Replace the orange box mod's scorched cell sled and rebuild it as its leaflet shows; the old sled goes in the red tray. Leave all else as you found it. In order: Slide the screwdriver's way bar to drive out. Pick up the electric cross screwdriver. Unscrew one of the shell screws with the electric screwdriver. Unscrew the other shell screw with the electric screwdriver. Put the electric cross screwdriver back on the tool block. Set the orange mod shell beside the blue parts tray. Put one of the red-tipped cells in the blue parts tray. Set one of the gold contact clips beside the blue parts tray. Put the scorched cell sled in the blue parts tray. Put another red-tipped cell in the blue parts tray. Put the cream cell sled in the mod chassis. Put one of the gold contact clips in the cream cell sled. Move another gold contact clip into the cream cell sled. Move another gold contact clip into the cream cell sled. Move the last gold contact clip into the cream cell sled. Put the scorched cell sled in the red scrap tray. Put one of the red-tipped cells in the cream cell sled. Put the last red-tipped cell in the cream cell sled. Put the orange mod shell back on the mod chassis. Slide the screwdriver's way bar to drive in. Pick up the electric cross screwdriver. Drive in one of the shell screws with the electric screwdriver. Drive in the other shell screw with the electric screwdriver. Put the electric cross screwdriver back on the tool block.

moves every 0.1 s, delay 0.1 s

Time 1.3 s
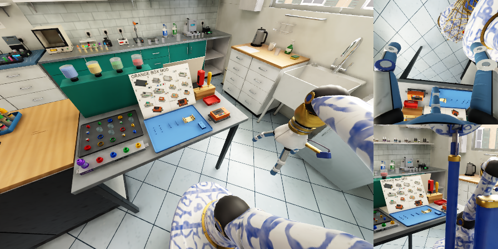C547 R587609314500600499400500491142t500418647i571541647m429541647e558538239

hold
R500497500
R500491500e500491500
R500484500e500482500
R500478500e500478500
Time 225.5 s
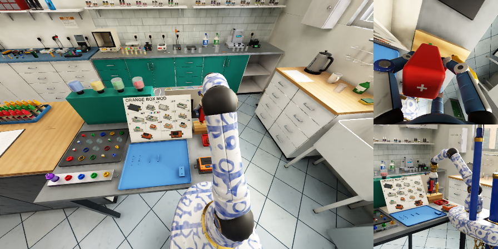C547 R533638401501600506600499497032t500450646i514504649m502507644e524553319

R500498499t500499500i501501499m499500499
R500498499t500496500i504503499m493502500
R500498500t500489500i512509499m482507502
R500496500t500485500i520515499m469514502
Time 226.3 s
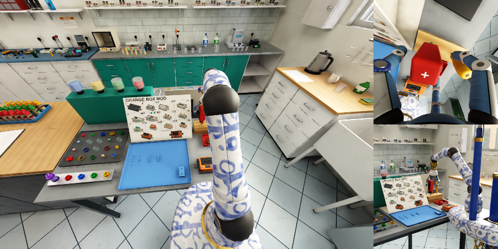C547 R532630401501600507600500497099t500428647i544525647m457525647e524551317

R501462493t500503500m496502500
R504464485t500504500
R507475472t500505500
R510488461t500505500
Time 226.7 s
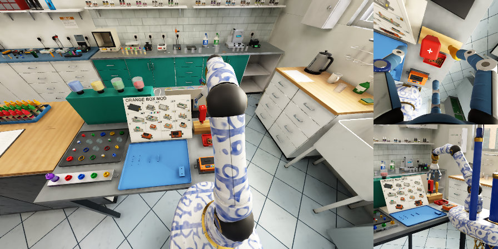C547 R534615394501600507600500497102t500432647i547527646m453527647e526544309

R512495456t500504500
R513496455t500504500
R513496456t500504500
R511496458t500505500
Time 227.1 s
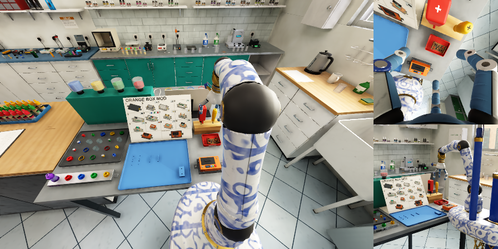C547 R539613375500600507600500497098t500437647i547527646m453527647e531535290

R508497468t500505500
R506498480t500505500
R503499491t500505500
Rt500504500
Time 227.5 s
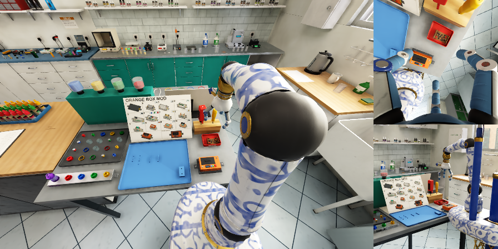C547 R542612365500600507600500497095t500442647i547527646m453527647e534533282

R500500500t500503500
hold
hold
hold
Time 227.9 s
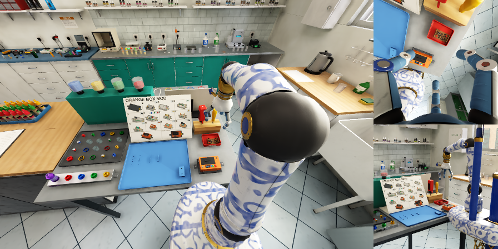C547 R542612365500600507600500497092t500446647i547527646m453527647e535533281

hold
hold
hold
hold
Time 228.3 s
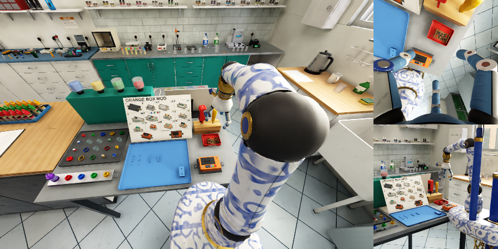C547 R542612365500600506600500497092t500446647i547527646m453527647e535533281

hold
hold
hold
hold
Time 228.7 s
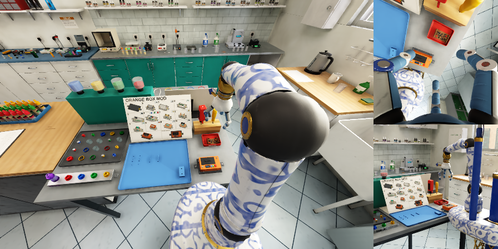C547 R542612365500600506600500497092t500446647i547527646m453527647e535533281

done
